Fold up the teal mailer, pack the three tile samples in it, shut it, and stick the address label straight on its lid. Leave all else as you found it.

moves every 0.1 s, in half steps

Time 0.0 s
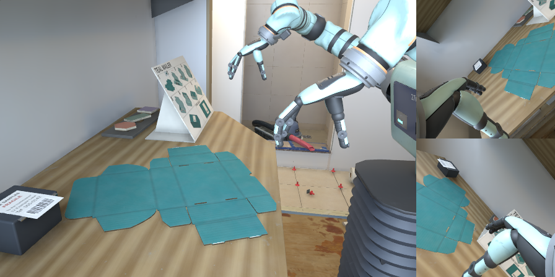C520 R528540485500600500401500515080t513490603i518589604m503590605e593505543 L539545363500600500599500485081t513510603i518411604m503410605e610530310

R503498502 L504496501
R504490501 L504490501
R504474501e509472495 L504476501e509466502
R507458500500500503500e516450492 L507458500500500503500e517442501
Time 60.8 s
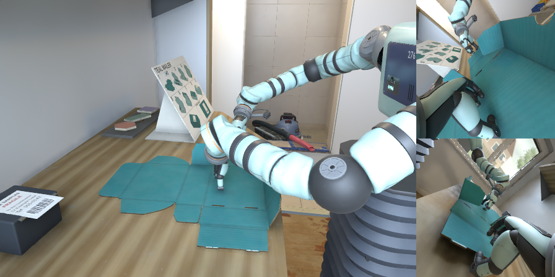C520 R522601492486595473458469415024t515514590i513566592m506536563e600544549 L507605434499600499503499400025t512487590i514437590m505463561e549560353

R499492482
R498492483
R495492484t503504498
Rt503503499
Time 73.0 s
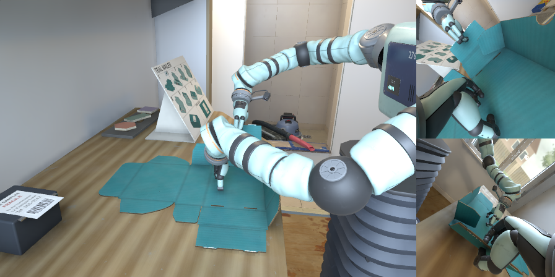C520 R524586478496599488471487405000t514524590i518536585m506537559e585528547 L507605434500600500503500400023t512486590i514436590m505463561e549560354

R491462455526488492500t502516492i502489494m500500497
R491466453526496492500t503517489i503489491
R490476457522500494500t502517489m500500497
R491484463515500497500i503488489
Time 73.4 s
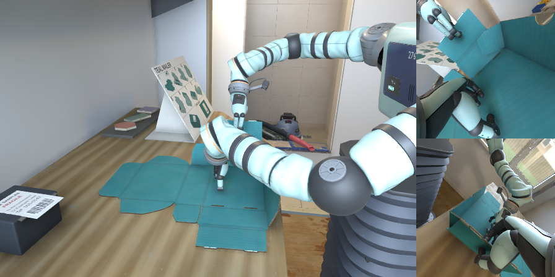C520 R522579468502600509478509403000t514525592i517536589m506537556e574521539 L506605434500600500503500400023t512486590i514436590m505463561e549560354

R494486465512500497500
R494488462512500497500m500501498
R492494451515500497500
R490496444515500497500
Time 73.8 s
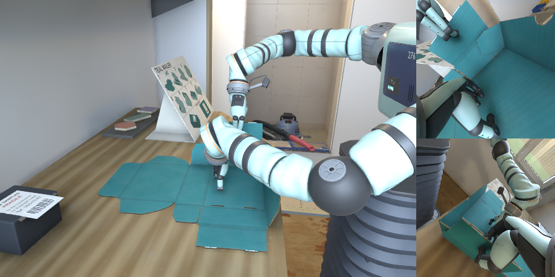C520 R521578461504598517478518404000t514525592i517536589m506537554e565518531 L506605434500600500503500400023t512486590i514436590m505463561e549560354

R494498462510500497500
R495496486
hold
hold
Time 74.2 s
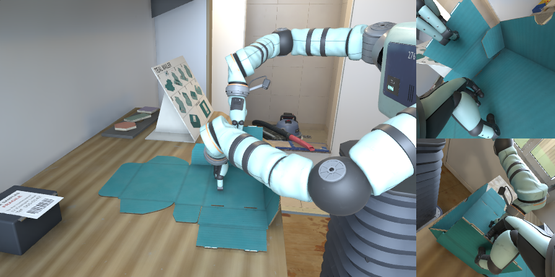C520 R520578455505597524479525405000t514525592i517536589m506538554e561517526 L506605434500600500503500400023t512485590i514436590m505463561e549560354

hold
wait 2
R497494500t501509495i502493494
R498494503t500501500i500499500m500500501
R498492503t500499500i500501500m500501500
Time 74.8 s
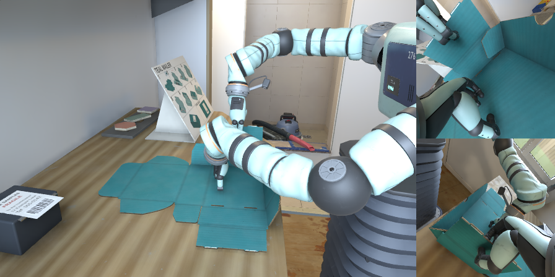C520 R520578455505597524479524405001t514524593i517536590m506538554e561517526 L506605434500600500503500400023t512485590i514436590m505463561e549560354

R498494503500498500500t500498499i500502500m500500499 L504518501
R496496505t500498499i500502501m500500499 L504516501
Rt500498499i500503501 L503512500
R499496504t499494500i498513502m500499504 L502502497500498500500
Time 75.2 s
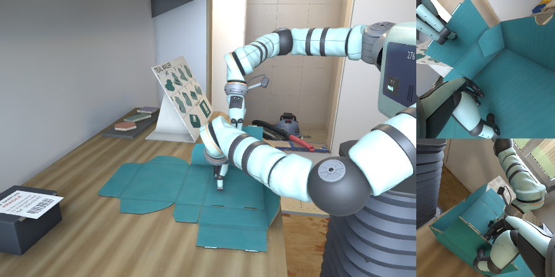C520 R520577456505597524479524405005t514521592i517540590m506539554e562517526 L506605434500600500503500400023t512485590i514435590m505463561e549560353

R501496506498498499500t499490498i498518501 L502488494500496500500
R502492507t497485498i497522501m499500505 L504468485501494498500
R502486507t498486498i497517500m499500504 L505448476503492500500t500501500m500500501
R505476506t499488499m500499504 L509434462502490501500
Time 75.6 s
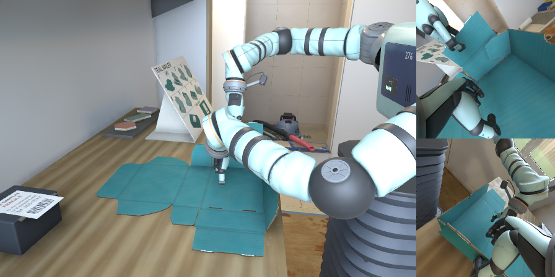C520 R519576457505597523480524405029t512507591i514561592m505538559e562516527 L507599431500600500508500400025t513486591i513434591m505463561e548558348

R505468506t500494499m500499503 L515426451500486500500
R502466501499502502500t501501500m500499502 L519426446500482500500
R496468495496506502500t502505501 L524436445504478501500
R490484480489512504500t501507499 L533458450509476502500
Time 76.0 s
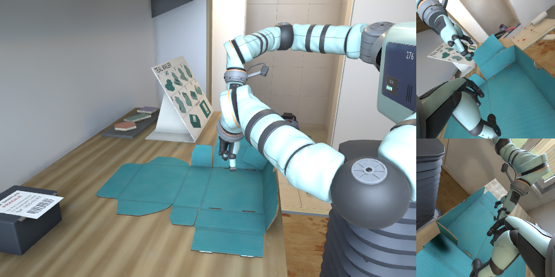C520 R519569458505598522478522405034t512504592i513566591m505537562e563513528 L511584420498600502521502402025t513487590i513434591m505463562e550552334

R485502463484518505500t500506499 L544478456510472503500e543512437
R483516454481522505500t500505499 L550490461511468506500e555524441
R481526453480524507500t501504499 L554498463512468507500e561526444
R483536459481520508500 L554502463515468507500e567528448
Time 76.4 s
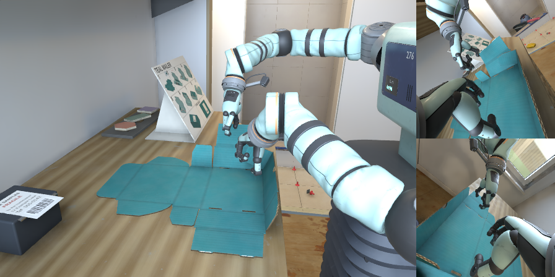C520 R515572448503600508463508408027t513511591i513566591m505536562e562518526 L521581411492599510543512410025t513487590i513434591m505463562e562555320

R489546469487516507500t500502500 L555502464515468507500e573532455
R495556481491510505500t500501500 L555502464514468508500e578534461
R499566492 L554502466514468508500e583536471
R501572498 L547506468512470507500e584536479
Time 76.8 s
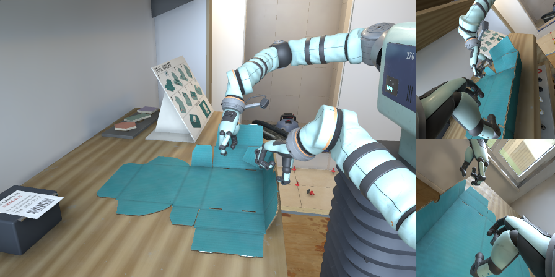C520 R513587443500600500456500410025t513513590i513566591m505536562e561527524 L533582403482597519564526428025t513487590i513434591m505463562e580563311

R503574500499502502500 L540512470511476506500e582532485
R502574501 L530522475506484505500
R502568501e503538487 L516532479503490502500
R502540501 L505540481
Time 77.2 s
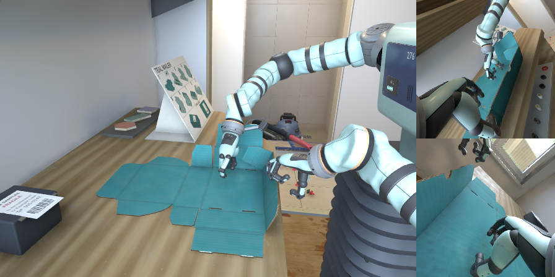C520 R513601443500600500455500411025t513513590i513566591m505536562e562537521 L538586398477595521571531437025t513487590i513434591m505463562e596568308

R502512501 L501540486
L502524491
hold
L502498501
hold
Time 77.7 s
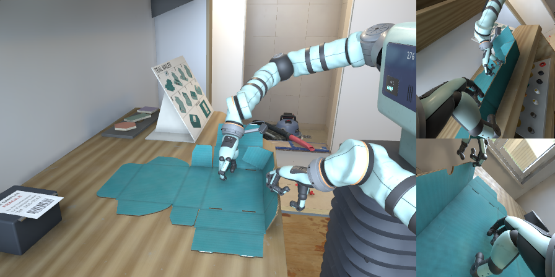C520 R513603443500600500455500411025t513513590i513566591m505536562e562538521 L538592396477595521571531437025t513487590i513434591m505463562e600568307

L502498501
hold
R503496500 L502498501
R506496499 L500498503
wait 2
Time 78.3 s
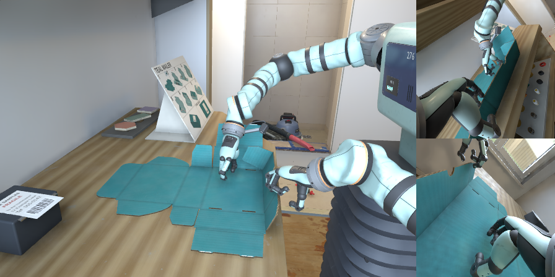C520 R513603443500600500455500411025t513513590i513566591m505536562e562538521 L538593396477595521571531437025t513487590i513434591m505463562e600568308

hold
R500504490500502500500 L473498479500504500500
R499510482500504500500 L447498464500508500500
R498512483500504500500 L453498476500512500500
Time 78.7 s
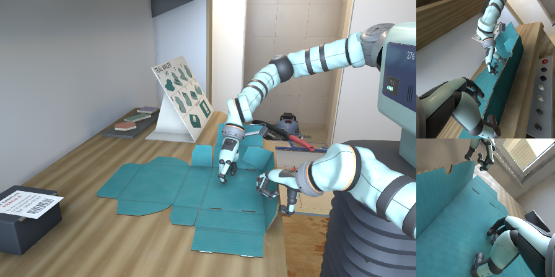C520 R513605440500600500453500412025t513513590i513565591m505536562e561539519 L531593391478595522568531434025t513487590i513434591m505463562e596562304

R499512489 L471498495500516500500
R501514496 L480496507500520500500
R501518498 L481498511500522500500
R501520498i500501501 L475500519500526500500
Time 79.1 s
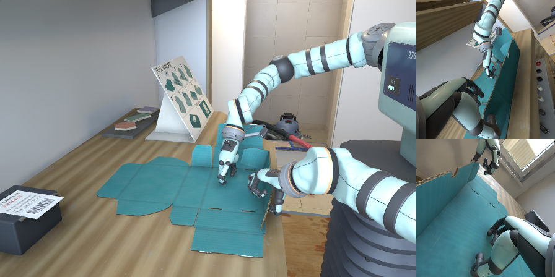C520 R512605439500600500452500412024t513513590i513565590m505536562e561539518 L527592393481595524559531425025t513487590i513434591m505463562e587554302

L470500525500532500500
Ri500502502 L474498530500534500500
Rt501499501 L480496533501532498500
L486496537501532498500
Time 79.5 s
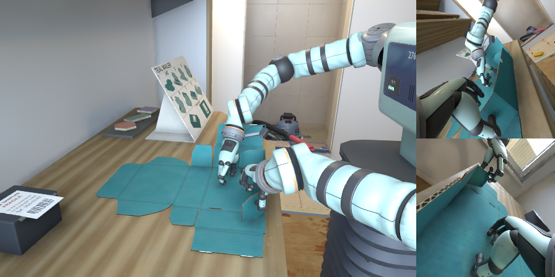C520 R512605439500600500452500412025t513513590i514565590m505536562e561539518 L522593399487595528539531413026t513487591i513434591m505463562e573547305

L494496541500532500500
L503498542500532500500
Ri499503503 L511498541500534500500
L518498539500534500500t501500500
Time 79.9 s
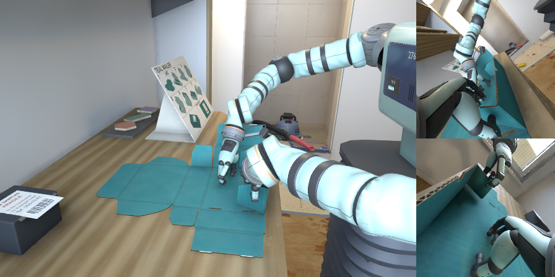C520 R512605439500600500452500412025t513513590i514564591m505536562e561539518 L522593408494595530516531406026t513487591i513434591m505463562e564547312

Ri499504503 L525498540501534498500
R503520500 L532496534500528500500
Rt501500501i499505503 L535498527500520500500
L535498520500512500500t501499500
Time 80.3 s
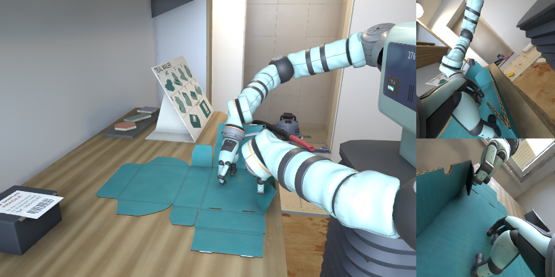C520 R512605439500600500452500412025t513513590i513564591m505536562e561539518 L530593417501595531495531405026t513487591i513434591m505463562e560550318

Rt501500501i499505503 L535496514
L522498507
Ri499506503
hold
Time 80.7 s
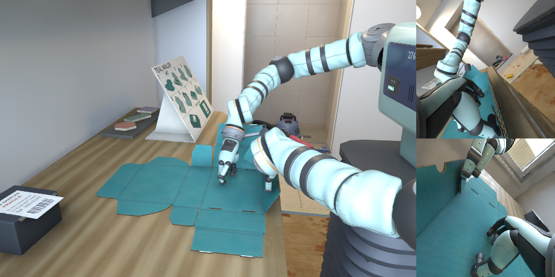C520 R512605439500600500452499412025t513513590i513565591m505536562e561540518 L534592418501595531494531405025t513487591i513434591m505463562e561550318

hold
hold
Ri499506503 L496494499
L486472495501504498500
Ri498507503 L482454491500508500500
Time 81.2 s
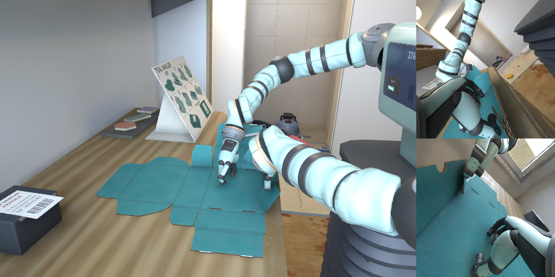C520 R512605439500600499453499412025t513513590i513565591m505536562e561540518 L533590418502595531493531405025t514487591i513434591m505463562e560549318

L509458485500510500500
L541472479500512500500
L561494479t499501500
Ri498508503 L563516483
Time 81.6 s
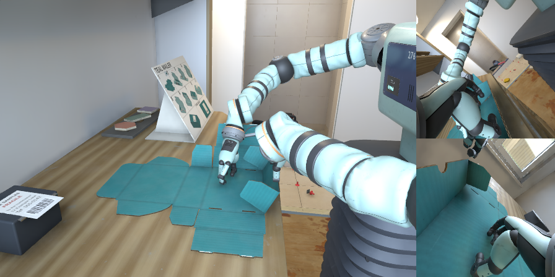C520 R512605439499600499453499412025t513513590i513565591m505536562e561540518 L540584414503595531486531406025t514487591i513434591m505463562e562545313

L541536489
L511548496
L482534501
Rt502499502 L461514505
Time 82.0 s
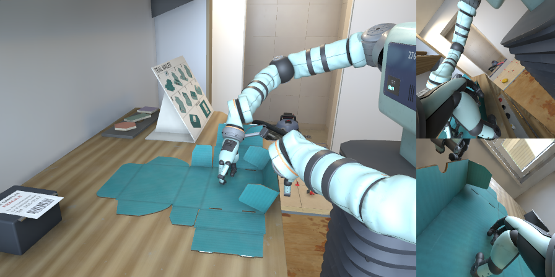C520 R512605439499600499453499412024t513513590i513565591m505536562e561540518 L544593413504595531486531406026t513487591i513434591m505463562e565549312

L451504508
L452500506
Ri499509504 L469504501
Ri498509504 L484502498t500499500m500501503
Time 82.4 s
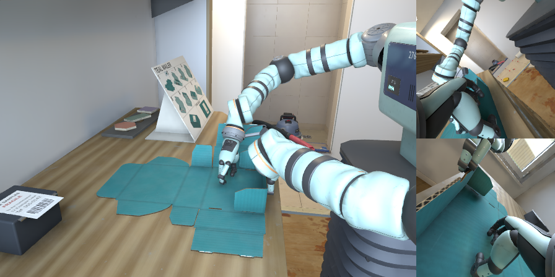C520 R512605439499600499453499412024t513513590i513565591m505536562e561540518 L535592415504595531486531406026t513487591i513434591m505463560e562550316

Rt502498502 L490478490500494497500
L485452483501488498500
L461450482500482500500
L434466484500480500500
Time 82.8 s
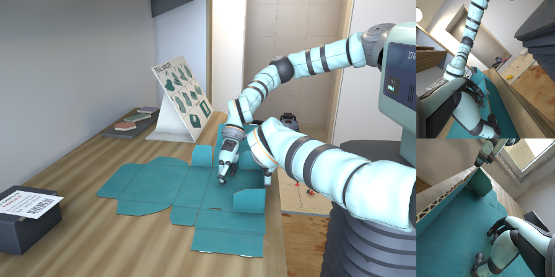C520 R512605439499600499453499412025t513513590i513565591m505536562e561540518 L531585412502595531494531405025t513487591i513434591m505464563e561545314

L418486482501478498500
Ri498510503 L410498476500478500500
L410508469500480500500
Ri498511503 L414516461500480500500
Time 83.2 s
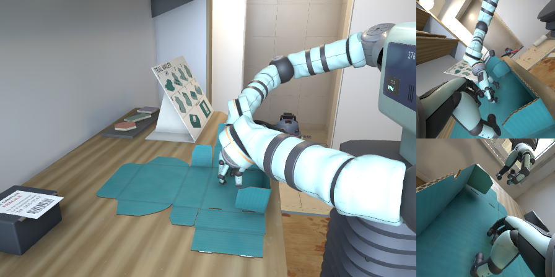C520 R512605439499600499453499412025t513513590i513565591m505536562e561540518 L514583408498595531508531405025t513487591i513434591m505464563e559544316

L413522456499480502500
L414526454499482502500
L420530456499482502500
Ri498511503 L428536462500482503500
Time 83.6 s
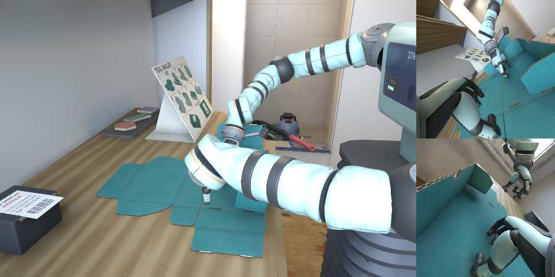C520 R512605439499600499453499412025t513513590i513565591m505536562e561540518 L495588398494595530521531407025t513487591i513434591m505464563e557547320

L438542470499484502500
Ri498511503 L449546478499486502500
L465544486
L482538491499494502500e494512518
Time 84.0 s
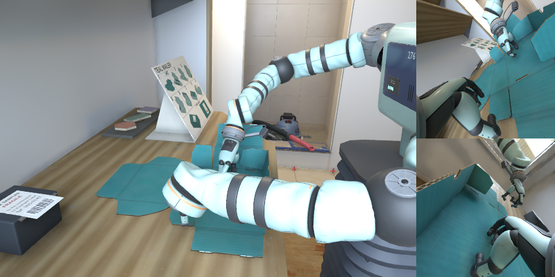C520 R512605439499600499453499412025t513513590i513566591m505536562e561540518 L482599392491595530530531410025t513487591i513434591m505464563e555552326

Ri498511503 L491522495
Rt502498502
hold
hold
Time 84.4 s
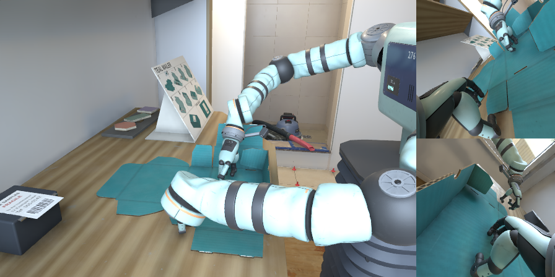C520 R512605439499600499453499412026t513513590i513566591m505536562e561540518 L481602392490595529532531410025t513487591i513434591m505464563e555553327

hold
hold
L497500498
Ri498510504
hold
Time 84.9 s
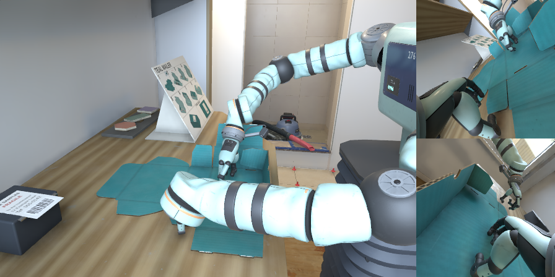C520 R512605439499600499453499412026t513513590i513566591m505536562e561540518 L481602391490595529532531410025t513487591i513434591m505464563e555553327

Ri498509504
hold
Rt503499502 L498496499
L498476499
L500456500
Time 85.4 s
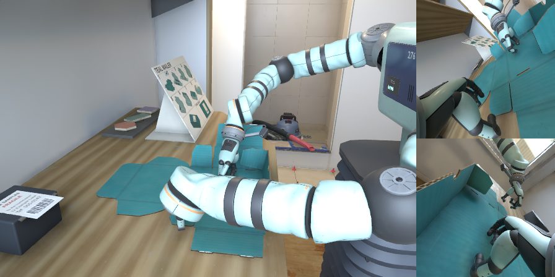C520 R512605439499600499453499412026t513512591i513566592m505536562e561540518 L481598391489595529532531410025t513487591i513434591m505464563e554552326

L500448500
L500446500
L500446497
L501448498
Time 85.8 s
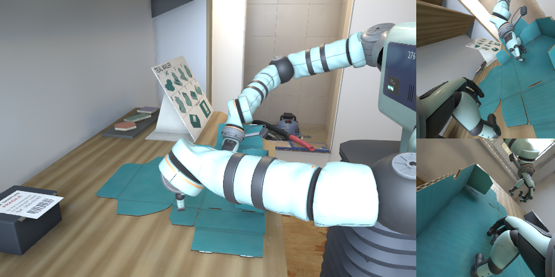C520 R512605439499600499453499412026t513513591i513566592m505536562e561540518 L481586391489595529532531410025t513487591i513434591m505464563e554546323

Ri499509503 L513452500500498500500
Rt503500502 L526460500500492500500
L551474499501486498500
L575488497501482498500e542460439
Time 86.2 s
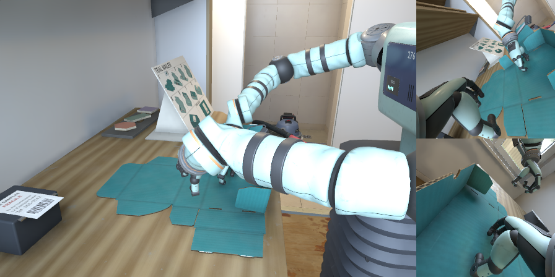C520 R512605439499600499453499412026t513513591i513566592m505536562e561540518 L490579391487595528539531413025t513487591i513434591m505464563e558540315

L591496497500478500500e545448439
L598498497500476500500e549456447
Ri498508503 L601500500501476498500e553480455
L602500502502476497500e556510463
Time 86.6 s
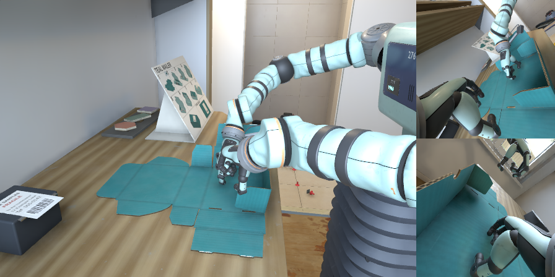C520 R512605439499600499453499412026t513513591i513566592m505536562e561540518 L512579391482595525554531422025t513487591i513434591m505464563e569531303

L599502503501476498500
Rt504500502 L593504501501476498500
L576512500501480498500
L556524500500484500500
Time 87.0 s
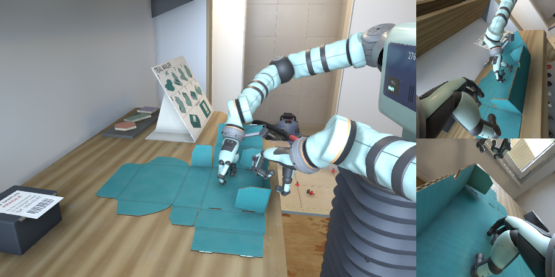C520 R512605439499600499453499412026t513513591i513566592m505536562e561540518 L529580391479595522566531431025t513487591i513434591m505464563e581539298

Rt504500501 L533538500
L513548500500496500500
L503546500
L500538500
